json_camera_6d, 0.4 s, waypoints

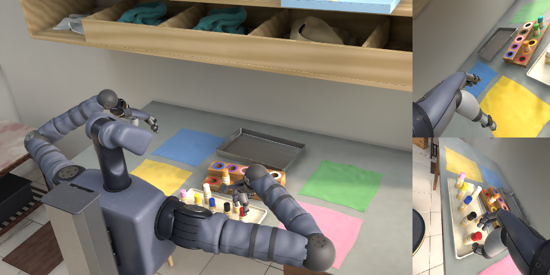R 121 236 1585, 9 85 52, -32 -46 82, 38, tips 15 20 124, 24 73 125, 6 73 125, -10 40 66, -22 39 59. L -242 -5 1806, 10 85 52, -77 39 -50, 96, tips 15 12 123, 21 -106 124, 4 -106 125, -13 -107 122, -28 -104 102. Base. Camera 1128, -10 -85 -52
{"right": {"position": [0.121, 0.236, 1.585], "rotation": [-0.942, 0.245, -0.231, -0.323, -0.465, 0.824], "gripper": 0.038, "thumb": [0.015, 0.020, 0.124], "index": [0.024, 0.073, 0.125], "middle": [0.006, 0.073, 0.125], "ring": [-0.010, 0.040, 0.066], "little": [-0.022, 0.039, 0.059]}, "left": {"position": [-0.242, -0.005, 1.806], "rotation": [0.627, 0.350, -0.696, -0.773, 0.391, -0.500], "gripper": 0.096, "thumb": [0.015, 0.012, 0.123], "index": [0.021, -0.106, 0.124], "middle": [0.004, -0.106, 0.125], "ring": [-0.013, -0.107, 0.122], "little": [-0.028, -0.104, 0.102]}, "base": [0.000, 0.000, 0.000]}

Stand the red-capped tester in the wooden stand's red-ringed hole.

{"right": {"position": [0.123, 0.246, 1.592], "rotation": [-0.941, 0.245, -0.231, -0.324, -0.464, 0.825], "gripper": 0.038, "thumb": [0.015, 0.020, 0.124], "index": [0.024, 0.073, 0.125], "middle": [0.006, 0.073, 0.125], "ring": [-0.010, 0.040, 0.066], "little": [-0.021, 0.039, 0.059]}, "left": {"position": [-0.242, -0.006, 1.805], "rotation": [0.627, 0.350, -0.696, -0.773, 0.391, -0.499], "gripper": 0.096, "thumb": [0.015, 0.012, 0.123], "index": [0.021, -0.106, 0.124], "middle": [0.004, -0.106, 0.125], "ring": [-0.013, -0.107, 0.122], "little": [-0.028, -0.104, 0.102]}, "base": [0.000, 0.000, 0.000]}
